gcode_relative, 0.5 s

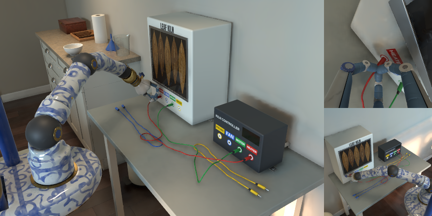R 683 394 50, 67 -6 -74, 30 -89 35, 0, tips 0 -9 133, 4 3 130, -9 7 134. Base. Camera -8 -947 758, 42 78 -46, 87 -49 -5

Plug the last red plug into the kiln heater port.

G91 G1 X-8.1 Y0.5 Z5.4 A0.0 B0.0 C0.0 S21.5
M100 (thumb) 0.0 -23.4 8.5
M100 (index) 24.1 13.7 12.3
M100 (middle) -24.2 13.9 13.5
M100 (base) -0.3 -0.1 0.0
